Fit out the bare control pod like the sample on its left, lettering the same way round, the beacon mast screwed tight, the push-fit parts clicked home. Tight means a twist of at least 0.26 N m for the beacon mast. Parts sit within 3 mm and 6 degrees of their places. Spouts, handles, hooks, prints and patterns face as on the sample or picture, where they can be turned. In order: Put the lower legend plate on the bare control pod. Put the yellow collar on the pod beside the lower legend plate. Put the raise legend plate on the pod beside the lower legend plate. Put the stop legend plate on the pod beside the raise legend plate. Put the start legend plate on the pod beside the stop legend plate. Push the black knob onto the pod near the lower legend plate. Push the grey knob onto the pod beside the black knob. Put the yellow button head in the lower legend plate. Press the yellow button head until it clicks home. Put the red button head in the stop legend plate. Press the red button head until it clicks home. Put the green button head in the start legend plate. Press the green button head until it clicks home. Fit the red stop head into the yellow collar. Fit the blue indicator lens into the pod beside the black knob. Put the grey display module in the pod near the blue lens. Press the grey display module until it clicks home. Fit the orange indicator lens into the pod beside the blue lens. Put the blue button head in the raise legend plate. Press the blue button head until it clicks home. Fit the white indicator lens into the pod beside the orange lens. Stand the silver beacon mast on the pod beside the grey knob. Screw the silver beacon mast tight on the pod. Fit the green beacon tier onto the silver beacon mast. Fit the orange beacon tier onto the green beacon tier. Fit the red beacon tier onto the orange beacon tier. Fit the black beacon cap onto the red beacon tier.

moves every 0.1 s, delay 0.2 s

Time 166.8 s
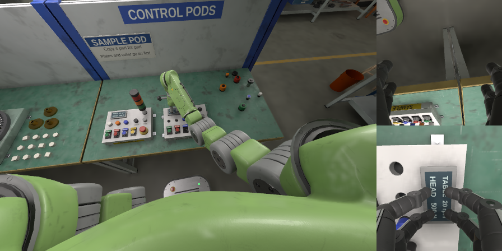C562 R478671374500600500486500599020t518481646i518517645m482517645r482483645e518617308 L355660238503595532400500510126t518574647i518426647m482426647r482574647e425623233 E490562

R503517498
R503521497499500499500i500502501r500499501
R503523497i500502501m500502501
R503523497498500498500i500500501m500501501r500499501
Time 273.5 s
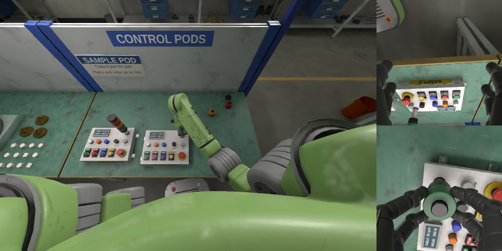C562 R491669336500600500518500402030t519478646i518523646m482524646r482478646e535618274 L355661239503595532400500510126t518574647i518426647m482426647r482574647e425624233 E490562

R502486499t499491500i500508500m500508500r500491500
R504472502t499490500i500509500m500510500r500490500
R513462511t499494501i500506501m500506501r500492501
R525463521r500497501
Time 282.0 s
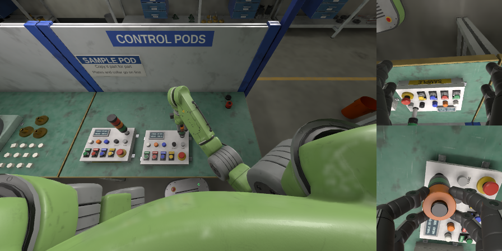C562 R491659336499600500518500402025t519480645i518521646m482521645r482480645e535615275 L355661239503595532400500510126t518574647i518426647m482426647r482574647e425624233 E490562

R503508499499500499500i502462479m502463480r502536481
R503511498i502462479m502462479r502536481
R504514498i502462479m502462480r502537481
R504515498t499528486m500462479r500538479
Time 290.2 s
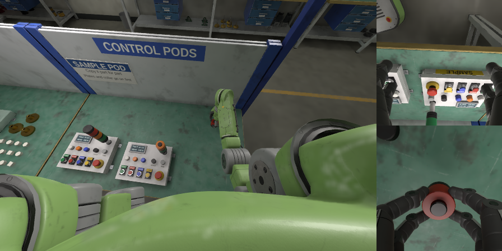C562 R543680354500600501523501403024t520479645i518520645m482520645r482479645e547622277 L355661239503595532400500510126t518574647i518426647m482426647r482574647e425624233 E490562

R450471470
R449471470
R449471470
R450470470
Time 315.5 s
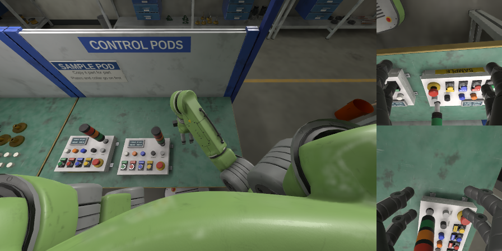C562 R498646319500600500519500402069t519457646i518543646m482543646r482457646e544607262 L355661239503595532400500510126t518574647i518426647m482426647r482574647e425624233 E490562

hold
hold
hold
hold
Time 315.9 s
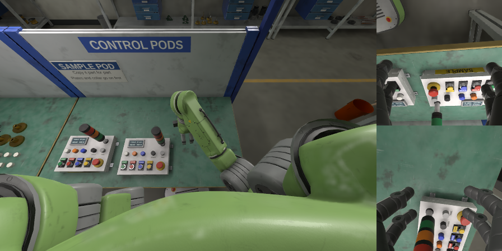C562 R498646318500600500519499402069t519457646i518543646m482543646r482457646e544608262 L355661239503595532400500510126t518574647i518426647m482426647r482574647e425624233 E490562

hold
hold
hold
hold
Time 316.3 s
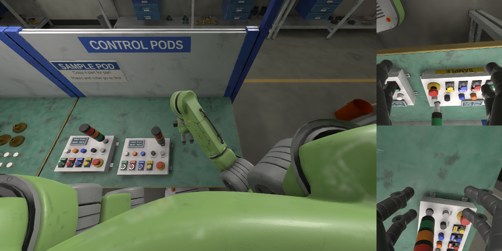C562 R498646318500600500519499402069t519457646i518543646m482543646r482457646e544608262 L355661239503595532400500510126t518574647i518426647m482426647r482574647e425624233 E490562

hold
hold
hold
hold
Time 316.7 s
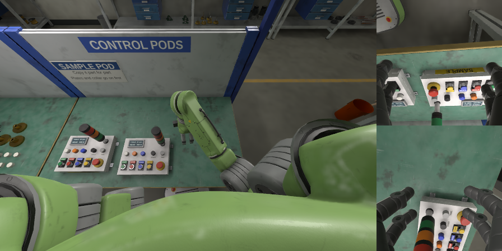C562 R498646318500600500519499402069t519457646i518543646m482543646r482457646e544608262 L355661239503595532400500510126t518574647i518426647m482426647r482574647e425624233 E490562

done
